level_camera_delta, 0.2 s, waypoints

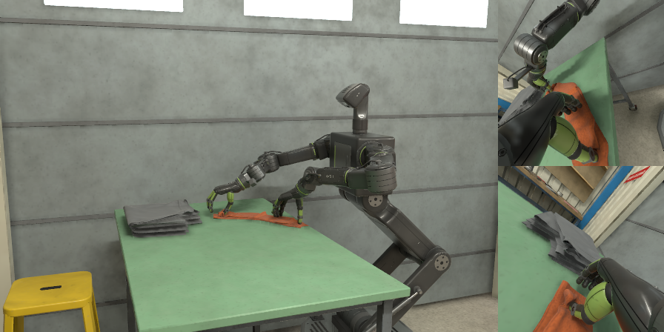R -132 482 1873, -32 95 -4, -94 -33 -12, 35, tips 16 19 124, 21 69 125, 4 70 125, -12 70 121, -28 72 109. L 159 488 1791, -9 99 7, 71 11 -69, 86, tips 15 4 125, 21 -97 126, 4 -97 126, -13 -97 122, -28 -98 106. Base. Camera 1329, 0 16 99, 100 0 0

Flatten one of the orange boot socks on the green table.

R493501499500500501507t501493500i500501500m500501500r500501500l500501500 L500499500500500500501t500501500i500499500r500501500l500500500 B499500500
